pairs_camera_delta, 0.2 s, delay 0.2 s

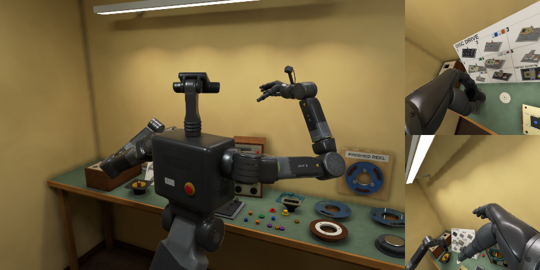R 261 -184 1395, -82 30 48, 26 -55 79, 96, tips 15 -12 123, 21 106 124, 4 106 125, -13 107 122, -28 104 102. L -247 118 1802, 3 97 26, 22 25 -94, 26, tips 15 -25 124, 24 -66 125, 6 -66 125, -10 -43 56, -22 -42 51. Base. Camera 836, -2 -96 -26

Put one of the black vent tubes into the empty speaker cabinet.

R: position x=+0 y=+0 z=+0 | L: position x=-98 y=-6 z=+35 rotation rx=-0.2 ry=-8.8 rz=-2.3 grip=-14 thumb thumb_x=+1 thumb_y=-13 thumb_z=-3 index index_x=-1 index_y=+6 index_z=-1 middle middle_x=+0 middle_y=+4 middle_z=-1 ring ring_x=+0 ring_y=+0 ring_z=+0 little little_x=+0 little_y=+0 little_z=+0 | base forward=+0 left=+0 turn_left=+0.0
